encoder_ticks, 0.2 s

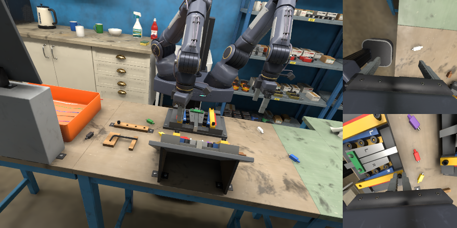R joints -52 60 -50 87 27 55 103, 501 -40 64, 0 0 -100, 98 -22 0, 12. L joints 17 10 6 122 -28 48 -82, 347 299 102, 0 -1 -100, 100 0 0, 108. Torso joints 578. Base. Camera 1174 -26 487, -85 -6 -52, -14 99 10
1461,2733,1484,3040,2360,2676,3224,12,2241,2161,2114,3436,1728,2589,1111,108,578,0,0,2048

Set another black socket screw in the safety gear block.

1430,2772,1418,3037,2438,2703,3492,0,2242,2161,2114,3436,1729,2589,1110,108,578,0,0,2048
